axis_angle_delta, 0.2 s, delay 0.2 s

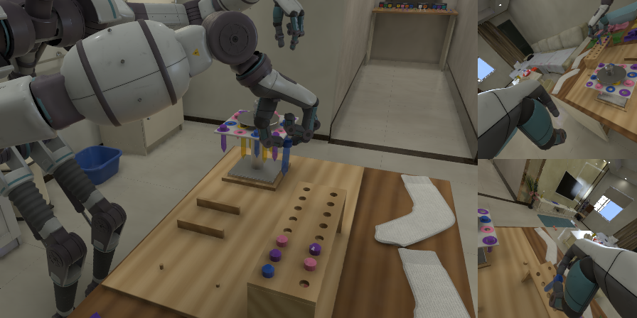R 886 -103 253, 3 1 -100, 79 62 3, 6, tips 24 38 132, 27 74 135, 9 56 79. L 672 483 347, 1 0 -100, -91 42 -1, 17, tips 22 -32 153, 23 -85 155, 9 -54 93. Base. Camera 1095 -751 571, -39 80 -45, 90 44 -1

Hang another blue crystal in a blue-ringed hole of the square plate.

right position: -7.6 7.3 1.5; rotation: 0.02 0.03 1.00 29.0; gripper: 0.0; thumb: 0.1 0.5 -0.2; index: 0.1 -0.6 -0.3; middle: 0.0 0.0 0.0
left position: 0.1 0.0 0.0; gripper: 1.7; thumb: 0.0 0.0 0.0; index: 0.0 0.0 0.0; middle: 0.0 0.0 0.0
base: 0.0 0.0 0.0
